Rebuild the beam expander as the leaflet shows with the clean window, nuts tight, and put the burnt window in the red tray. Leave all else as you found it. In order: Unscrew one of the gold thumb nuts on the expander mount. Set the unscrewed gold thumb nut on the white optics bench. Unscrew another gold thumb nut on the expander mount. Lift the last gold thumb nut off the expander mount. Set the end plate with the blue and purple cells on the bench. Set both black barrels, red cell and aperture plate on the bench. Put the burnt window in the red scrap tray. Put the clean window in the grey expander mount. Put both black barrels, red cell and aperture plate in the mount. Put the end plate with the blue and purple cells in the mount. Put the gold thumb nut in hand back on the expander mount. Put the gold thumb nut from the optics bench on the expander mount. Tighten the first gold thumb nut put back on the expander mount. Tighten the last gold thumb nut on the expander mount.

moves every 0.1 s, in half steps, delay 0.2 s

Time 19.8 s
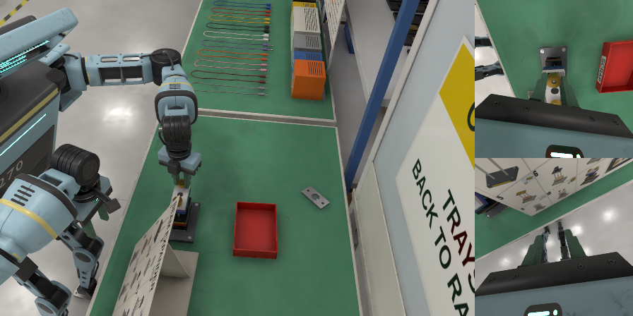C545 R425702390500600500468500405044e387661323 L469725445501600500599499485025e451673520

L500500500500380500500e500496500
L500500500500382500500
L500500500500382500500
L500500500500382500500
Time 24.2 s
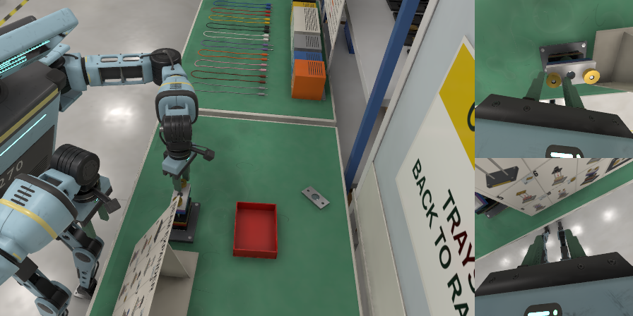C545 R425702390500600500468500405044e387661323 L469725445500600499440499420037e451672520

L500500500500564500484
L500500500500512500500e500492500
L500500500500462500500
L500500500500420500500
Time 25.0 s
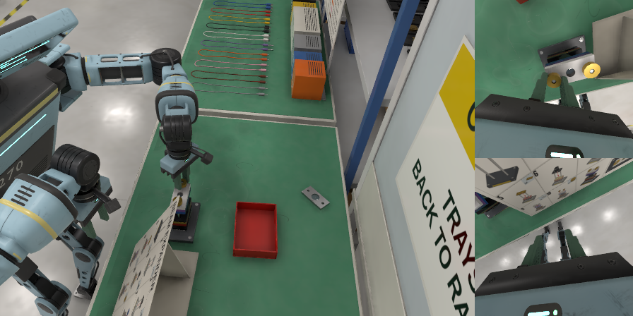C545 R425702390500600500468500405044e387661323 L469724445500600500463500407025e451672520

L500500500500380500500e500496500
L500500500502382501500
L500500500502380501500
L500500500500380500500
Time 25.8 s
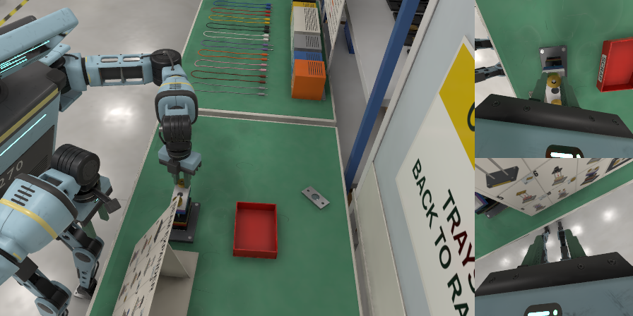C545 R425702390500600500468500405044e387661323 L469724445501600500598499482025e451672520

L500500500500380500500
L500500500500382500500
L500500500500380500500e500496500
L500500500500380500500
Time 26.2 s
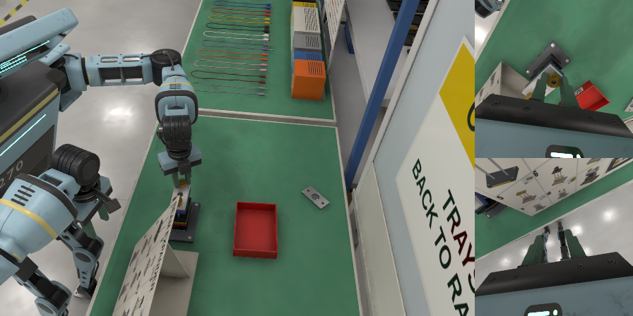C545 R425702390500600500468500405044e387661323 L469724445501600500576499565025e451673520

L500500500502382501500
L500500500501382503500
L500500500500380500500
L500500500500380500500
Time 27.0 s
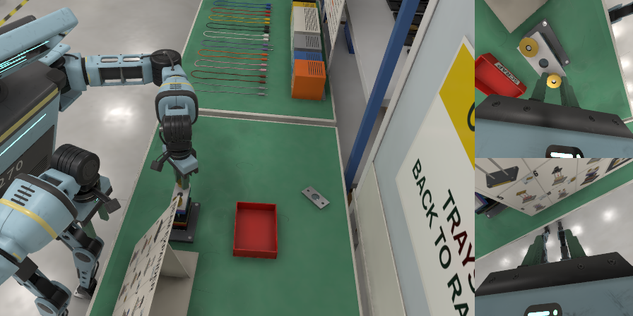C545 R425702390500600500468500405044e387661323 L469724445500600500421500561025e451673520

L500500500500432500500
L500500500500464500500
L500500500500488500500
hold
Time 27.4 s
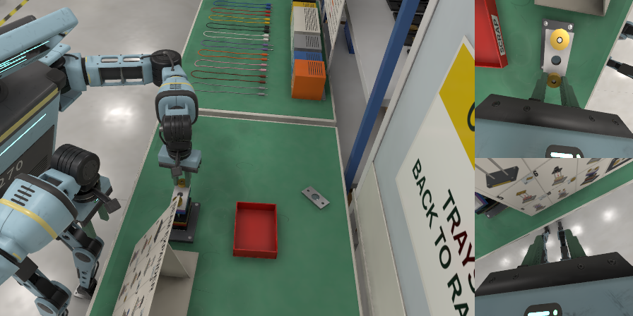C545 R425702390500600500468500405044e387661323 L469724445500600500401500514025e451673520

hold
L500500500500524500512
L500500500500552500500
L500500500500584500500
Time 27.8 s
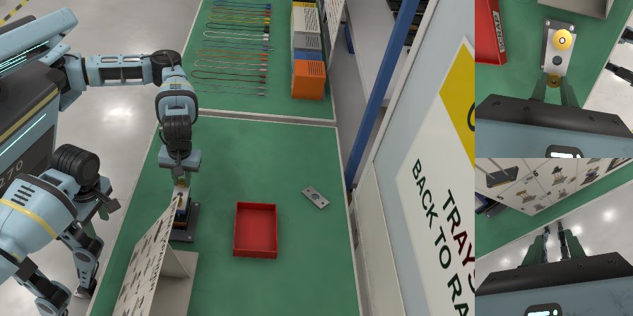C545 R425702390500600500468500405044e387661323 L469724445500600500402500519031e451673520

L500500500500606500500e501494498
L500500500500616500500
L500500500500618500500
L500500500500620500500
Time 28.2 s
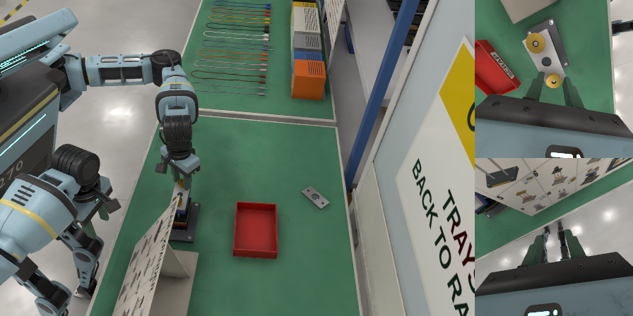C545 R425702390500600500468500405044e387661323 L469724445500600500439500579037e451673520

L500500500500620500500
L500500500498620499500e499494502
L500500500498620499500
L500500500500618500500
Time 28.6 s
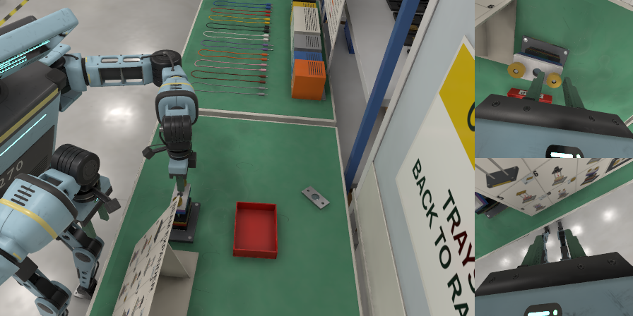C545 R425702390500600500468500405044e387661323 L469724445500600500524500597037e451673519

L500502500500618500500
L500500500500618500500
L500500500500620500500
L500500500500620500500e500494504
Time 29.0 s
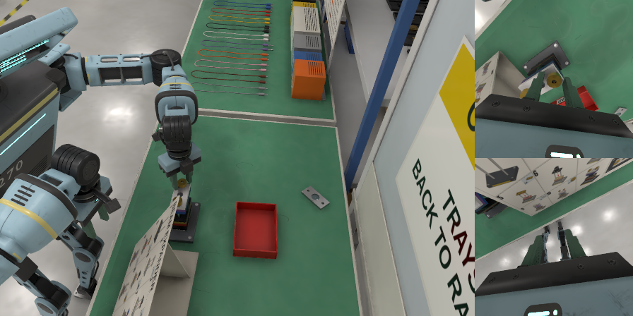C545 R425702390500600500468500405044e387661323 L469724445500600501590499544037e451673519

L500500500498618499500
L500500500498618499500
L500498500500620500500
L500500500500620500500
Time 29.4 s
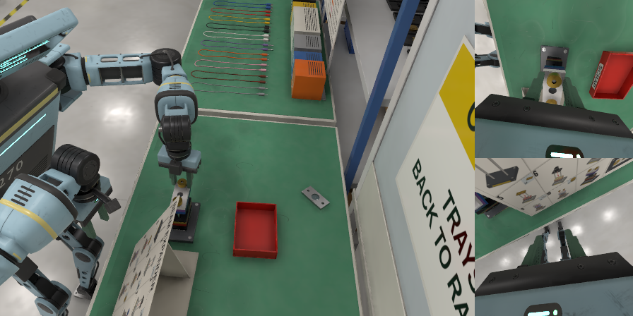C545 R425702390500600500468500405044e387661323 L469724445501600500591499458037e451672520

L500500500500620500500e500496500
L500500500500618500500
L500500500500618500500
L500500500500620500500
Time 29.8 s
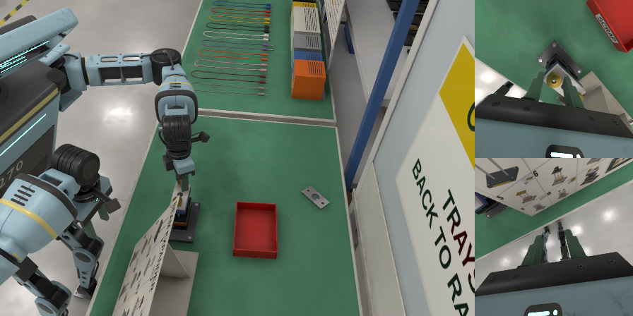C545 R425702390500600500468500405044e387661323 L469724445500600500525500403037e451672520

L500500500500620500500
L500500500500618500500e500494500
L500500500500614500500
L500500500500596500500
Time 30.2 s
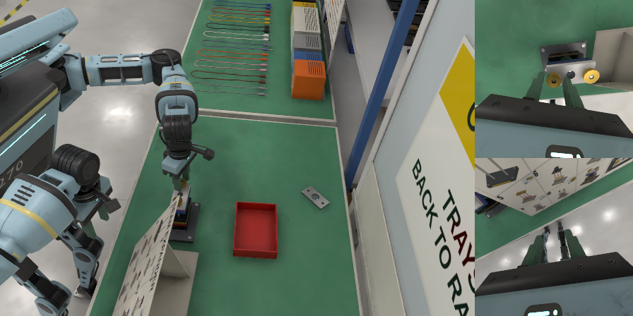C545 R425702390500600500468500405044e387661323 L469724445500600500441500419037e451672520

L500500500500566500484
L500500500500512500500
L500500500500462500500
L500500500500420500500
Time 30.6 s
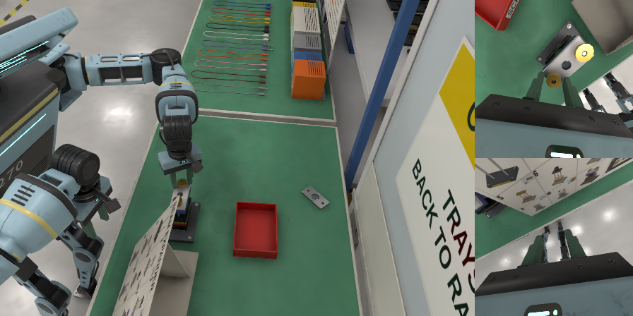C545 R425702390500600500468500405044e387661323 L469724445500600500411500454037e451672520

L500500500500394500500
L500500500500382500500e500496500
L500500500500380500500
L500500500500382500500
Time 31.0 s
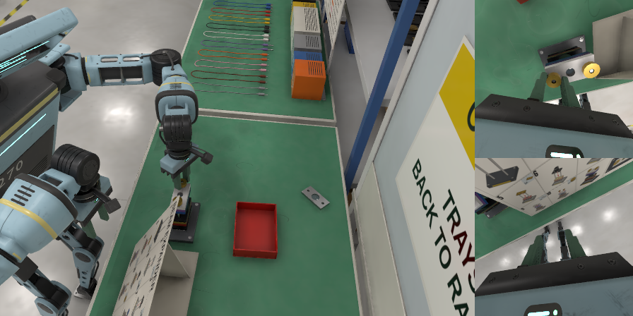C545 R425702390500600500468500405044e387661323 L469724445500600500463500407027e451672520

L500500500500382500494
L500500500500380500500
L500500500500380500500e501496498
L500500500502380501500
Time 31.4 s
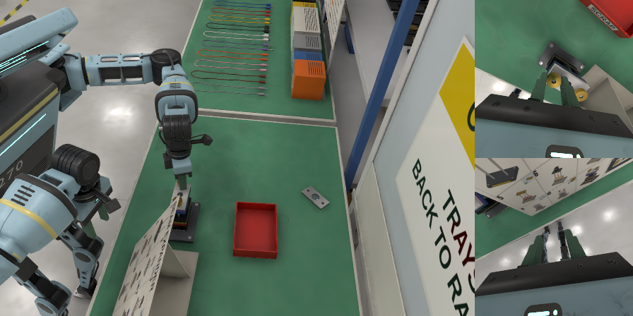C545 R425702390500600500468500405044e387661323 L469724445501600500549499413027e451673520

L500500500502380501500
L500500500500380500500
L500500500500382500500
L500500500500382500500e500496500
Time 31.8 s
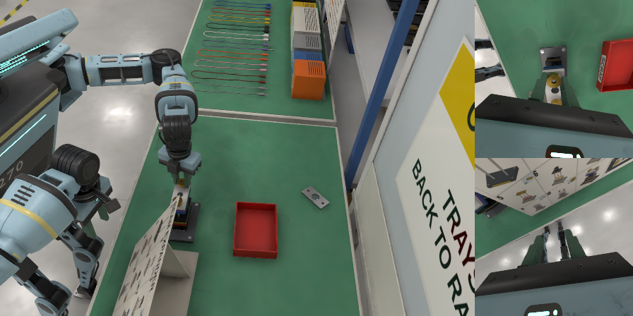C545 R425702390500600500468500405044e387661323 L469724445501600500598499483027e451672520

L500500500500380500500
L500500500500380500500
L500500500500380500500
L500500500500380500500
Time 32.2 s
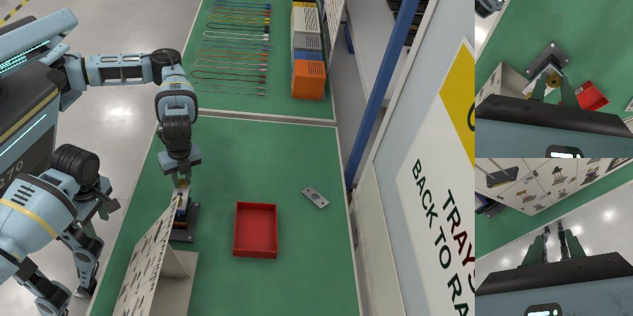C545 R425702390500600500468500405044e387661323 L469724445501600501576499565027e451672520

L500500500500380500500e500496500
L500500500500380500500
L500500500499382502500
L500500500499382502500
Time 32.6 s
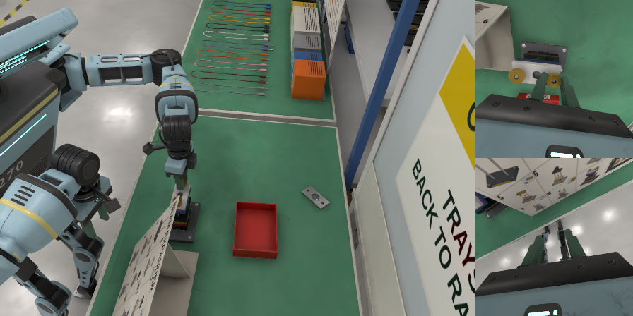C545 R425702390500600500468500405044e387661323 L469724445500600500497500600027e451672520

L500500500502380501500
L500500500502380501500e500496500
L500500500500386500500
L500500500500406500500
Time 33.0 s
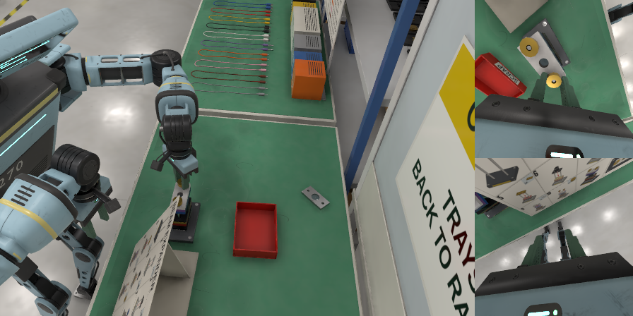C545 R424702390500600500468500405044e387661323 L469724445500600500421500561027e451673520

L500500500502432501500
L500500500500462500500
hold
hold
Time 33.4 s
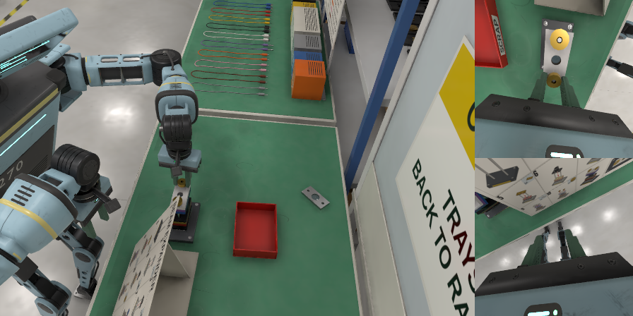C545 R425702390500600500468500405044e387661323 L469724445500600500401500513027e451673520

hold
L500500500500524500510
L500500500500552500500
L500500500500584500500
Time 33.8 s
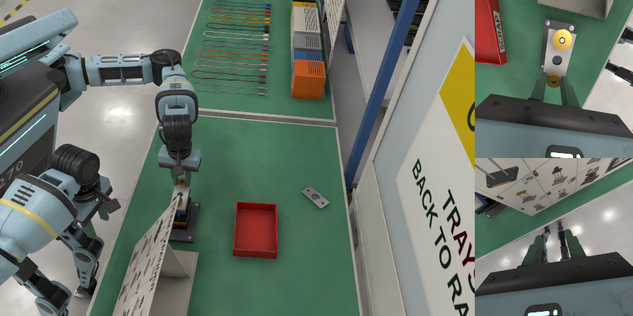C545 R425702390500600500468500405044e387661323 L469724445500600500402500519031e451673520

L500500500500606500500
L500500500500616500500e500494500
L500500500500620500500
L500500500500620500500
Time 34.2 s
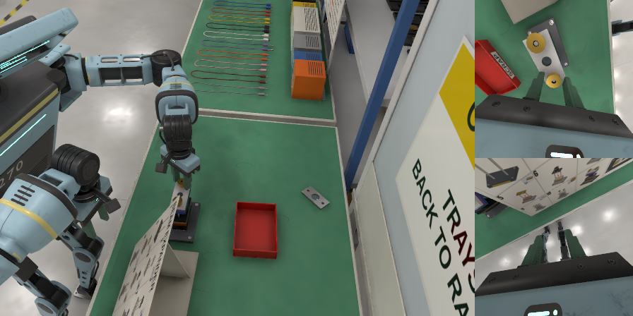C545 R425702390500600500468500405044e387661323 L469724445500600500439500580037e451673520

L500500500500618500500
L500500500498618499500
L500500500498618499500e499496502
L500500500500620500500
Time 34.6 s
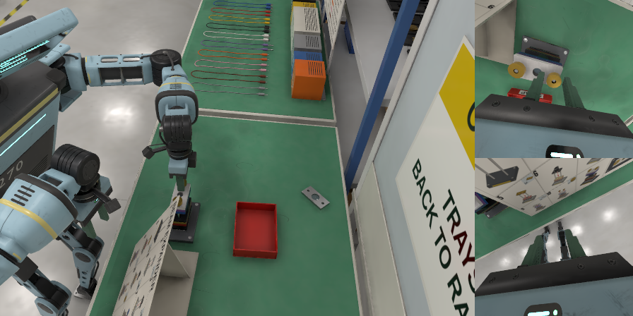C545 R425702390500600500468500405044e387661323 L469724445500600500523500597037e451673519

L500500500500620500500
L500502500500618500500
L500500500500618500500
L500500500500620500500e501494503
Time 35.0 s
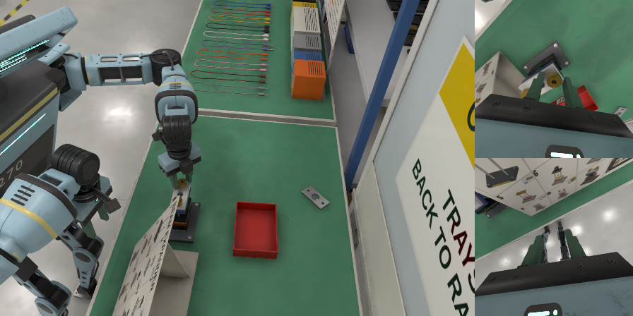C545 R425702390500600500468500405044e387661323 L469724445500600501590499544037e451672519

L500500500500620500500
L500498500498620499500
L500498500497618501500
L500500500500618500500
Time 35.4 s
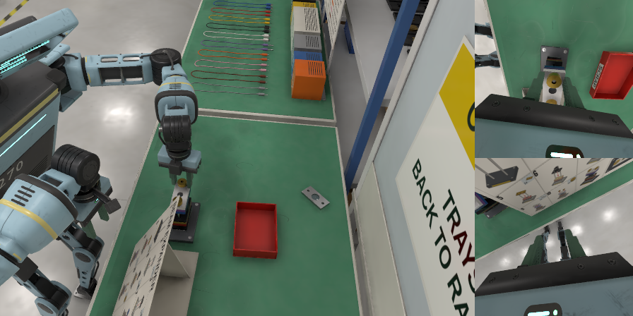C545 R425702390500600500468500405044e387661323 L469724445501600500590499457037e451672520

L500500500500618500500
L501500498500620500500e500494500
L500502500500620500500
L500500500500618500500
